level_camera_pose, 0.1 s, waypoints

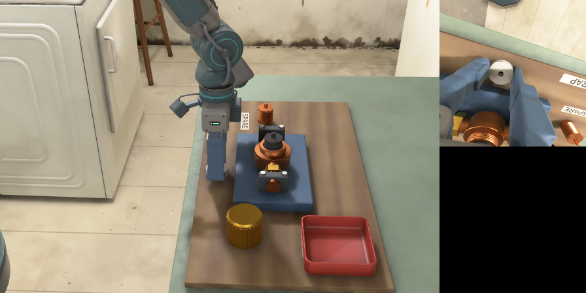R -16 664 908, -1 100 0, 5 0 100, 41. Base. Camera 691, -1 57 82, 100 2 0
R496666477499600500505500600041 B500500500

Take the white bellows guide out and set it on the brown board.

R496666477499600501504500600051 B501501500
